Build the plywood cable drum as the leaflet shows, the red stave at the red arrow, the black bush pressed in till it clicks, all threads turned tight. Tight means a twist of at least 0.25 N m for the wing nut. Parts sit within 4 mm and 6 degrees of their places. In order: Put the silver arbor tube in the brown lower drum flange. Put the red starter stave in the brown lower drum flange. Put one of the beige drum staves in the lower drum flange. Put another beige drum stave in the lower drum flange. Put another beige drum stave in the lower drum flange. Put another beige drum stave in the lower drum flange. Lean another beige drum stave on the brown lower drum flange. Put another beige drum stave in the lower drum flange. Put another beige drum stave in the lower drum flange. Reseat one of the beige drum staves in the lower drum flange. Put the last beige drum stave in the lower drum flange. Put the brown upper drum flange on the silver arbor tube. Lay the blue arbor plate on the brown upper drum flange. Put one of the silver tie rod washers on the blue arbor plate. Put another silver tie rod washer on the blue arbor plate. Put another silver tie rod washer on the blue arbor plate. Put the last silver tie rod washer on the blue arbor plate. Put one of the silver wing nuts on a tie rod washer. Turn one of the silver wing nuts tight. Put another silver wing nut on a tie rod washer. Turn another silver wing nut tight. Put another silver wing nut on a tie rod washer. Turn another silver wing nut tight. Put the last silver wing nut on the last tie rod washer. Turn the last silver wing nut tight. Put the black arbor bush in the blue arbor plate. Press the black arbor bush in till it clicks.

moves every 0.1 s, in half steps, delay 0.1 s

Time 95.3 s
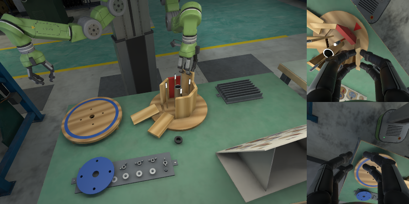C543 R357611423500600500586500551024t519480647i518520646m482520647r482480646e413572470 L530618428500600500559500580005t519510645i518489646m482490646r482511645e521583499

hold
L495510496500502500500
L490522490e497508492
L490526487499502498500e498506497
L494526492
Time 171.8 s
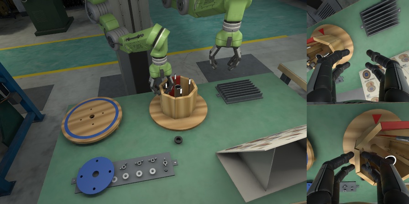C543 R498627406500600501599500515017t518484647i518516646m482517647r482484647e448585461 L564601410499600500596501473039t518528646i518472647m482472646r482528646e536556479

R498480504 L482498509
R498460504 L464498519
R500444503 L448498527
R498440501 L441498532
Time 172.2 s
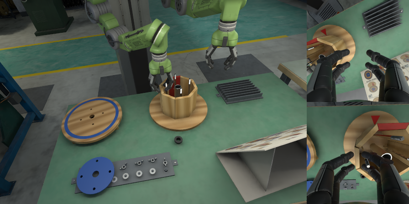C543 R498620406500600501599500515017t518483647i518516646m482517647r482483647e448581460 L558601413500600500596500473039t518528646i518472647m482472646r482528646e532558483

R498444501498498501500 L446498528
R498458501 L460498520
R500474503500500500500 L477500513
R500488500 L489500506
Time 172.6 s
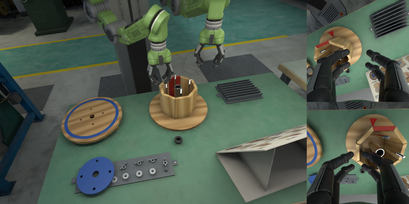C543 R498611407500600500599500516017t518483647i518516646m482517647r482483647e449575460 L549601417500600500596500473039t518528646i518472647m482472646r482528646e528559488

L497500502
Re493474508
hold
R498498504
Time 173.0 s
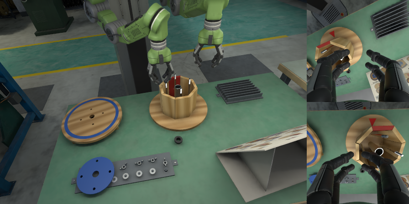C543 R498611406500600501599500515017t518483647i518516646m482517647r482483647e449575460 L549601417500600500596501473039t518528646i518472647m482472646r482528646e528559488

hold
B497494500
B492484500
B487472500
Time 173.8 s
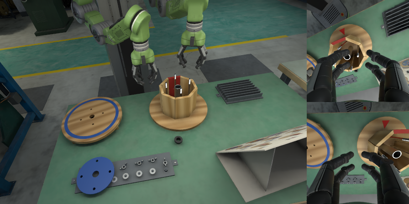C543 R474611407500600500599500515017t518483647i518516646m482517647r482483647e425575460 L525601418499600500596501473039t518528646i518472647m482472646r482528646e504559489

B471440500
B471441500
B473444500
B475449500
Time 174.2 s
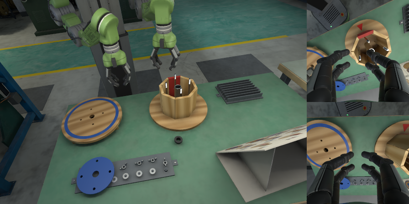C543 R446611407500600500599500515017t518483647i518516646m482517647r482483647e398575460 L497601418500600500596501473039t518528646i518472647m482472646r482528646e477559489

B479456500
B483465500
B489475500
B494487500
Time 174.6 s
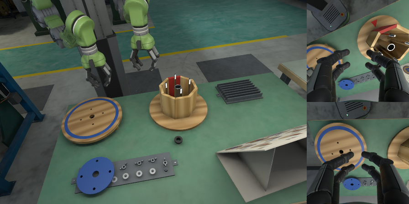C543 R428611407501600500599499515017t518483647i518516646m482517647r482483647e381575460 L479601418500600500596500473039t518528646i518472647m482472646r482528646e460559489

hold
hold
hold
hold
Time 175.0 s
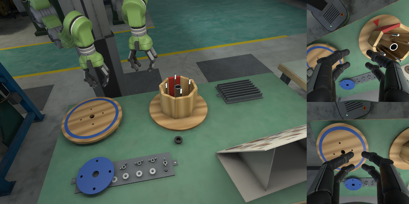C543 R429611407500600500599500515017t518483647i518516646m482517647r482483647e380575460 L480602418499600501596501473039t518528646i518472647m482472646r482528646e459559489

hold
hold
hold
hold
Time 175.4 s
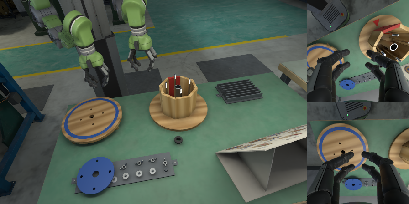C543 R428611407500600500599500515017t518483647i518516646m482517647r482483647e379575461 L479601418500600500596500473039t518528646i518472647m482472646r482528646e459559489

hold
hold
R500500503 L500500503
R497508502e502510499 L497506502e500510497
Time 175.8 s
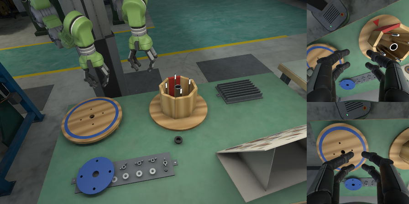C543 R429611407500600500599500515017t518483647i518516646m482517647r482483647e380575461 L480601418499600500596501473039t518528646i518472647m482472646r482528646e459559489

R497522502e502524499 L497520502e500524497
R498536501e502538499 L498536501e500538497
R500548500e502548499 L498550501e502546499
R500558503e500556500 L498558501e500554500
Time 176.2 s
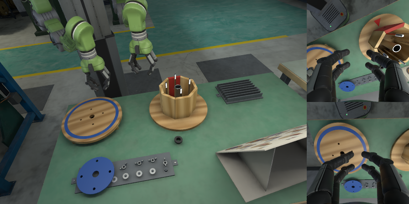C543 R428618407500600500599500515017t518483647i518516646m482517647r482483647e380583461 L479609418499600500596501473039t518528646i518472647m482472646r482528646e459567489

R500554503e500554500 L500554503e500552500
R500544503e502546499 L500544503e502546499
R498540501e502542499 L500540503e500544497
R497542502e502544499 L498540501e500544497
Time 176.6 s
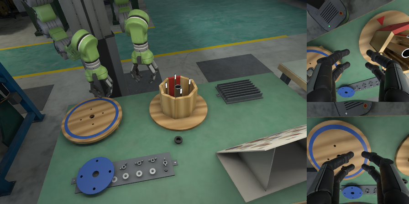C543 R428629407500600500599500515017t518483647i518516646m482517647r482483647e379593461 L479619418499600500596501473039t518528646i518472647m482472646r482528646e459577489

R498542501e502544499 L498542501e500544497
R498540501e502542499 L498540501e500542497
R498536501e502538499 L500536503e500540497
R500526503e502532496 L500526503e502532496
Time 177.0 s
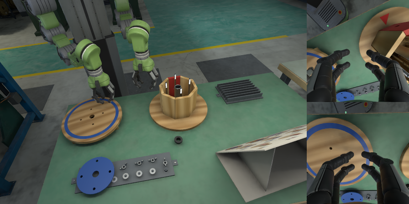C543 R428638407500600500599500515017t518483647i518516646m482517647r482483647e379602461 L479628418499600500596501473039t518528646i518472647m482472646r482528646e459586489

R500512503e503516498
Re502504496 Le502504496
R498498501
hold
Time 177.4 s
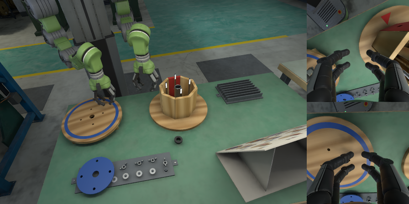C543 R428639407500600500599500515017t518483647i518516646m482517647r482483647e380604461 L479630418500600500596501473039t518528646i518472647m482472646r482528646e459588489

L498500501
R497498500t500497500i500503501m500503500r500497500 L496500501500498500500t500503500i500497500m500497500r500503500
R484496492500496500500t500492500i500509501m500508500r500491500 L482500499498490501500t500509500i500491500m500491500r500509500
R466494481500492497500t500487500i500514500m500513500r500486500 L462500496498480504500t500514500i500486500m500486500r500514500
R443490468502488493500t500484500i500517500m500517500r500483500e489502496 L440502493496468508500t500512500i500488500m500488500e485506504
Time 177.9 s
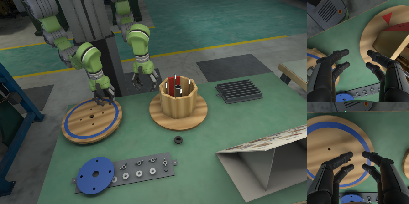C543 R426639406500600500599500517028t518478647i518522647m482522647r482478647e378604460 L477630418499600500597501478050t518534646i518467647m482467646r482533646e458589489

R423486455506484488500t500483500i500518500m500518500r500482500 L422502489494458515500e485514506
R406484446511480482500t500487500i500514500m500514500r500486500 L405504487491448527500r500503500e487536510
R394484437513478475500 L394506485487442540500
R391484432514478469500 L396510486489444546500
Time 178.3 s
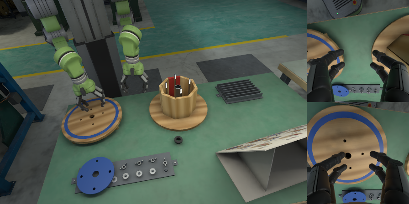C543 R410636396511599507595488529066t518459647i518541647m482541647r482459647e370601456 L459631415486599492598515510069t518543646i518458647m482458646r482542646e454596492

R392486434513478465500 L406514488492450546500
R401490439512480466500 L423522491496460538500
R413496448508482471500 L442528493497470530500
R429508459504486479500 L465534497499482518500
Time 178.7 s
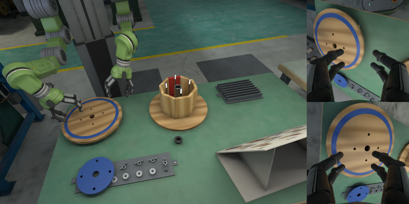C543 R389634383533592520583461540070t518457647i518543647m482543647r482457647e361592444 L440634412463591480582542540069t518543646i518457647m482458646r482542646e453608496

R447518470502490486500 L484536499500490510500
R470526483500494493500 L497526502
R488530494 L501512504
R498522501
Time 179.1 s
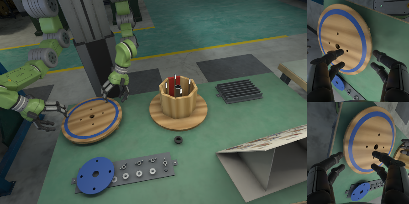C543 R379638377541588524576453545070t518457647i518543647m482543647r482457647e357593438 L437640411459588477576547545069t518543646i518457647m482458646r482542646e452611498

R501510504
R501502504500500500500 L501498502
hold
hold
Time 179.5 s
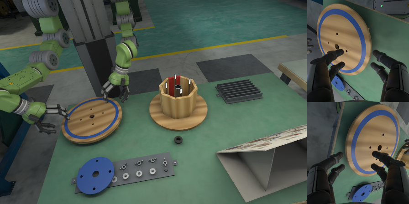C543 R379641377541588524576453545070t518457647i518543647m482543647r482457647e357594439 L437640411459588477576547545069t518543646i518457647m482458646r482542646e452611498

hold
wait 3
R502498503 L502500503
hold
hold
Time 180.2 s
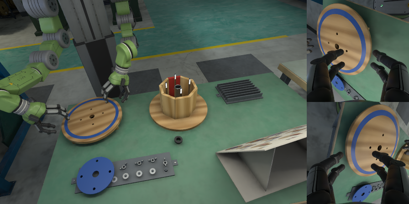C543 R379641377541588524576453545070t518457647i518543647m482543647r482457647e357594439 L437641411459588477576547545069t518543646i518457647m482458646r482542646e452611498

hold
R504514505 L500514503497500500500
R505530506e504514505 L501532504
R505536506 L501540504
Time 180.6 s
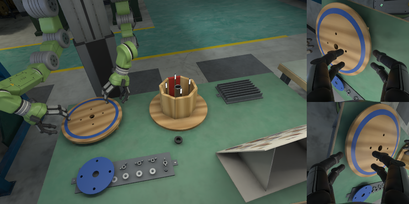C543 R380644377541588524576453545070t518457647i518543647m482543647r482457647e357596439 L437644411459588476576547544069t518543646i518457647m482458646r482542646e452613499

R504534505 L500536503
R502532503498500501500 L498534501
R504532505 L498532501
R508526507 L494528499
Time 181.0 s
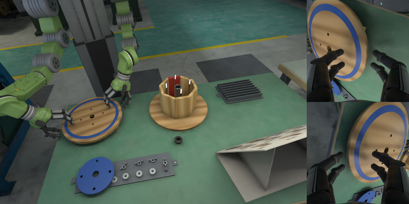C543 R380651378540588524576453545070t518457647i518543647m482543647r482457647e358600440 L437652411459588476576547544069t518543646i518457647m482458646r482542646e452615501

R512518509 L489520496
R514508512 L485510494
R517502512 L484502492
R512498509 L489498496
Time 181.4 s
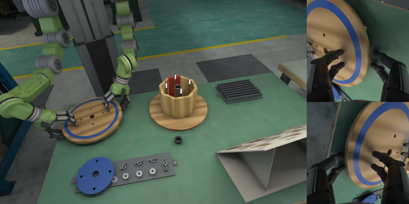C543 R383654379540588524576453545070t518457647i518543647m482543647r482457647e359602442 L434654410459588476576547544069t518543646i518457647m482458646r482542646e451617499

Le499520496
Le499518498
Le502514499
L501498504500498500500
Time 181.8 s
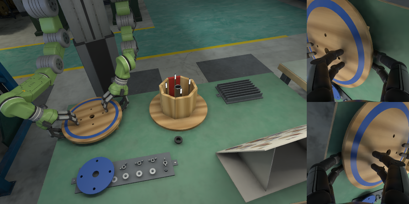C543 R384654380540588524576453545070t518457647i518543647m482543647r482457647e359603442 L433655409459588476576547544069t518543646i518457647m482458646r482542646e451618499

hold
Re500498497 Le500510497
hold
L501500502
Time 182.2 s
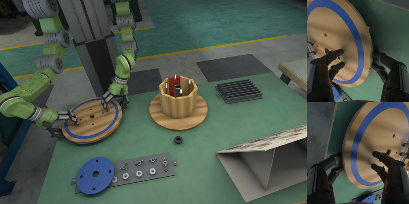C543 R384654380540588524576453545070t518457647i518543647m482543647r482457647e359602442 L433655410460588476576547545069t518543646i518457647m482458646r482542646e451619499

Rt500503500i500497500m500498500r500503500 Lt500497500i500503500m500503500r500497500
Rt500505500i500495500m500495500r500505500 Lt500495500i500505500m500505500r500495500
Lt500495500i500505500
Rt500499500i500495500m500495500r500505500 Lt500499500i500501500m500501500r500499500
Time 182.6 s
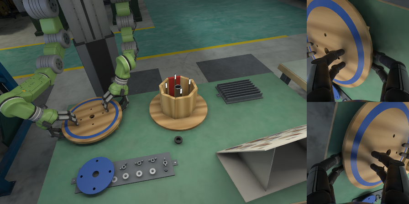C543 R383654380540588524576453545064t518459647i518539647m482539647r482460647e359602442 L433655410460588476576547545062t518539646i518461647m482461646r482539646e451619499

Rt500503499m500497499r500504499 Lt500496500i500505500m500505500r500495500
Rt500507499i500492499m500492499r500509499 Lt500493499i500510499m500510499r500490499
Rt500509499i500492499m500492499 Lt500493499m500510499r500490499
Rt500510499i500491499m500491499r500511499 Lt500491499i500511498m500510499r500490499
R502496503i500492499 L500496503
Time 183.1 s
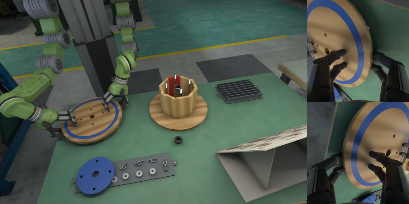C543 R383654380540588524576453545058t518461647i518534646m482534646r482463647e359602442 L433654410459588476576548545057t518538646i518464646m482465646r482535646e451619499

R502482503 L498484501i500509499
R504468505 L500470500t500492499i500506499m500507499
R504460505 L500460500t500493499i500503500m500504500r500493499
R504462505t500508499i500496499m500496499r500509498 L500462503t500494499i500502500m500503500r500494499
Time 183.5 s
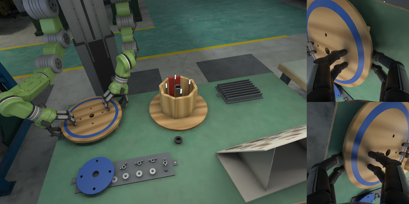C543 R383651380541588524576452545055t518461647i518533646m482532646r482464647e358600442 L433651409459588475575548545055t518538647i518467646m482467646r482536647e451618498

R502474503m500497499 L498474501t500495499i500501500m500502500r500495499
Rt500507500i500497500r500508499 Li500500501m500501500r500496499
Rt500507499m500497500r500507499
Lt500494499i500501500m500503500r500493499
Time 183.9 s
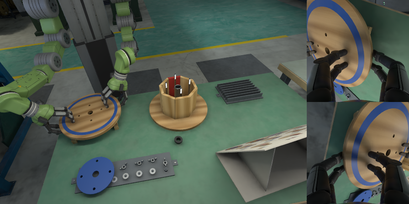C543 R383647380541588524576452545055t518461647i518533646m482532646r482464647e358599442 L433647410459588475575548545056t518539647i518467646m482467646r482536647e451618498

R502494503t500506499i500498500m500498500e501498502 Lt500491499i500504499m500505499r500490498e499496496
R504486505r500506499e501490502 L497488502i500505499e499488496
R504472505m500499500e501478502 L497474502e499476496
R504458505i500499500e503468500 L498458501m500505500e500466493
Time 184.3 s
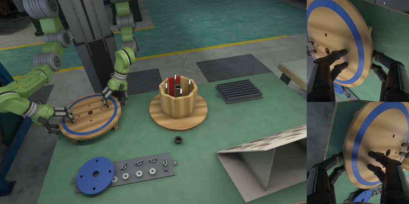C543 R383646380541588524576452545055t518461647i518533646m482532646r482464647e358596442 L433646410459588475575548545056t518539647i518467646m482467646r482536646e451616498

R502452503i500498500e502464499 L498454501e500464490
R502458503m500498500r500507499e502466499 L498458501e500466490
R502464503t500507499i500497500e503468500 L498464501t500492499i500504500m500504500r500491499e500468493
R504466505e503472500 L498468501e499466496
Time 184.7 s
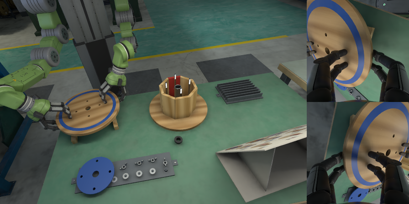C543 R383638380541588524576452545056t518461647i518533646m482532646r482464647e358589441 L433638410459588475575548545055t518538647i518467646m482467646r482536646e451609497

R504464505e503470500 L498466501t500493499i500503500r500493499e499466496
R504464505e503468500 L498464501i500502500m500503500e500466493
R504464505e503468500 L498462501t500494499e498466491
R504466505e503472500 L498466501e498466494
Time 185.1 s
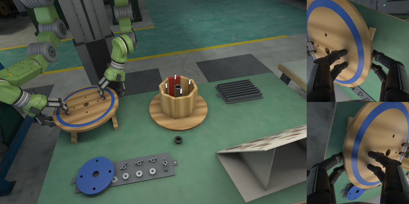C543 R383631380541588524576452545055t518461647i518533646m482532646r482464647e358582442 L433631410459588475575548545055t518538647i518467646m482467646r482536647e451602497

R502466503e503472500 L498468501r500494499e499466496
R502466503e503470500 L498466501i500501500e499466496
R504464505e503468500 L498464501e500466493
R504464505e503468500 L498464501e500466493
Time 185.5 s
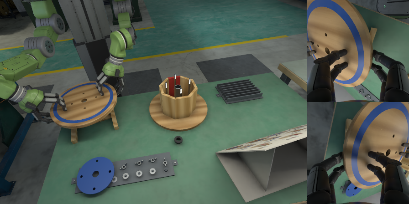C543 R383625380541588524576452545055t518461647i518533646m482532646r482464647e358576442 L433625410459588475575548545056t518539647i518467646m482467646r482536647e451596497

R504466505e503472500 L498466501e499466496
R504478505e503476500 L498478501e499470498
Rt500506499i500498500m500499500e501488502 Li500502501r500492499e499482498
hold
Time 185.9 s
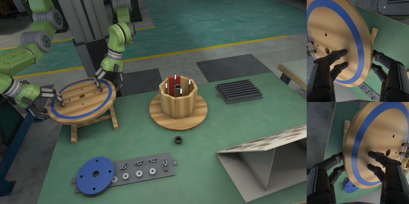C543 R383620380541588525576452545055t518461647i518533646m482532646r482464647e358571442 L433620410459588475575548545056t518539647i518467646m482467646r482536647e451590498

Lt500493499i500502500
Lm500504500
Rt500508499i500497500m500498500r500508499 L498494501500500497500m500503500
R504482505 L498484501
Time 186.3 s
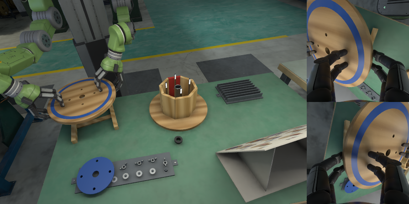C543 R383620380541588524576452545056t518461647i518533646m482532646r482464647e358571442 L433620409459588475575548545055t518539647i518467646m482467646r482536647e451591498

R504464505 L498466501
R509452508t500507499 L506452505
R519450516498502501500 L516450511500502497500
R539456528500504503500e514474522 L537456519502504499500e504488489
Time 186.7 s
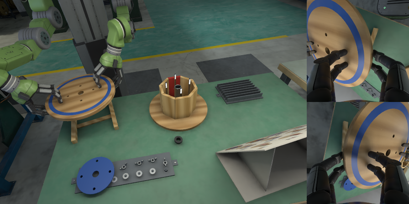C543 R385613380541588524576452544055t518461647i518533646m482532646r482464647e359568443 L435613410459588475576548544055t518539647i518467646m482467646r482536647e452589497

R560464543500506503500i500498500r500507499e521484537 L561466531502506499500e510492490
R578474556500506503500m500499500e522508546 L579476541502506499500r500493498e522488506
R587484565498508501500t500506499 L589486545500506497500m500502500r500494499
R591488567498508501500 L593490547502508496500t500494499i500501500m500501500r500495499
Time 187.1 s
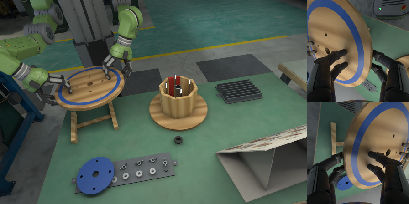C543 R399608390542588522578453541056t518461647i518533646m482532646r482464647e363568452 L450608417457587476577549541055t518538646i518467646m482467646r482536647e456587499

R589492568498508501500 L592494548503508498500
R590494565498508501500e520528540 L591494547503508498500r500494499e515486504
R590496565501508502500t500507499i500497499m500497500r500508498 L592494546502508496500m500503500r500492499
R590494565500508500500t500508499i500497500 L591494544500508497500t500492499i500503500r500491498
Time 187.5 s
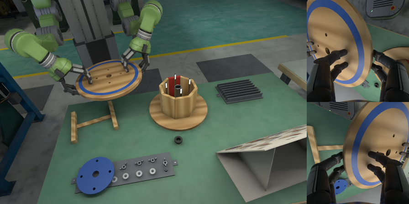C543 R417607403543588520580453536056t518461647i518533646m482532646r482464647e367575460 L470608427456587479580549536056t518539646i518467646m482467646r482536647e462583502

R587494565498508501500i500496500m500496500r500510498 L589494545500508497500m500505499r500490498
R580494562498506501500t500509499i500495500 L583496543502508496500m500504499
R572494556500506500500 L572494538502506496500r500491498
R555496543500504500500 L556494531502504496500m500503500r500492499
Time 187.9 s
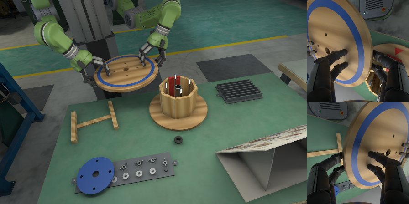C543 R434607414544588517582453532055t518461647i518532646m482532646r482464646e370580465 L488608436454587482581549531055t518539646i518467646m482467646r482536646e467572503

R543496533498504501500t500508499i500497500m500497500r500509499 L541494521502502496500
R527496522t500507499m500498500r500508499 L524496512502502496500
R514496512i500498500r500507499 L510496507
R505496506t500506499m500499500
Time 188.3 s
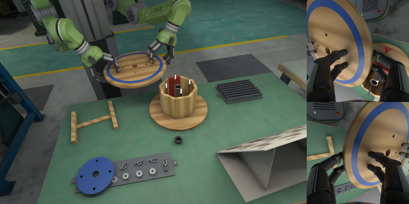C543 R441607419544588516583453530055t518461647i518533646m482532646r482464647e371582467 L495608439454587483582549530055t518539646i518467646m482467646r482536647e470569503

Ri500499500
Rr500506499 L496494501
Ri500498500r500507499
hold
Rt500507500m500498500r500508499 B503503500
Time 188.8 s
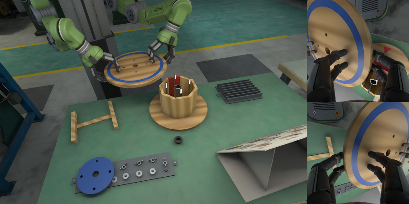C543 R441607419545588516583453530056t518461647i518533646m482532646r482464647e371582467 L495607439455587483582549530055t518539646i518467646m482467646r482536647e470568503

B511509500
Rt500507499 B521519500
Lt500493499i500502500r500493499 B531528500
R516500498t500506499m500499500r500507499 Lm500502500 B539536500
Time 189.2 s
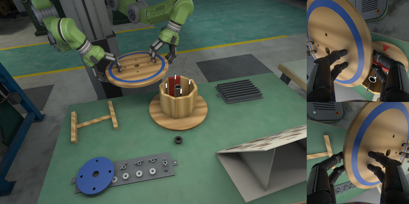C543 R446606417545588516582452530055t518461647i518533646m482532646r482464647e381582462 L501606437455588483583548530055t518539646i518467646m482467646r482536647e480568499

Ri500499500 B544540501
Rr500506499 B546543501
B546542500
B542539500
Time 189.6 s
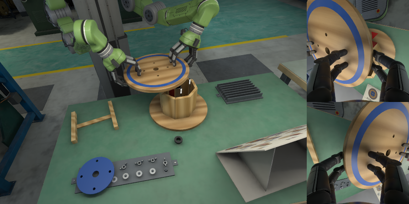C543 R472607406544588516583453530056t519461647i518533646m482532646r482464647e405582452 L527608426454587483582549530055t518539646i518467646m482467646r482536647e504568489

B536532500
B528525500
Ri500498500r500507499 B518517500
B508508500
